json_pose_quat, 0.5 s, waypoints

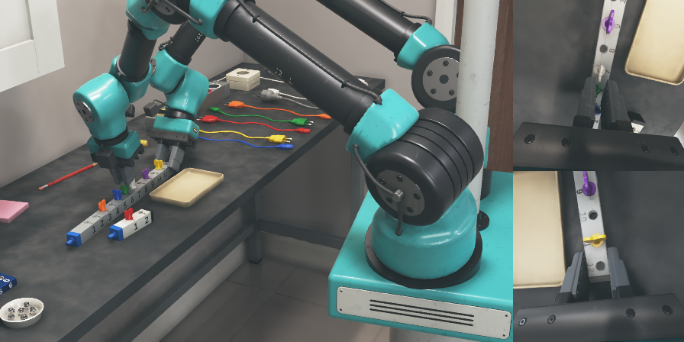R 638 -233 24, 5 62 -78, 100 -9 0, 25. L 655 -68 64, -3 -31 -95, -100 8 1, 11. Camera -85 1251 714, 30 -87 -40, -95 -31 -3
{"right": {"position": [0.638, -0.233, 0.024], "rotation": [0.226, -0.697, -0.635, -0.244], "gripper": 0.025}, "left": {"position": [0.655, -0.068, 0.064], "rotation": [0.117, 0.669, -0.727, 0.103], "gripper": 0.011}}

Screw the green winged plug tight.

{"right": {"position": [0.638, -0.232, 0.023], "rotation": [0.227, -0.697, -0.635, -0.245], "gripper": 0.000}, "left": {"position": [0.659, -0.068, 0.064], "rotation": [0.077, 0.857, -0.492, 0.134]}}
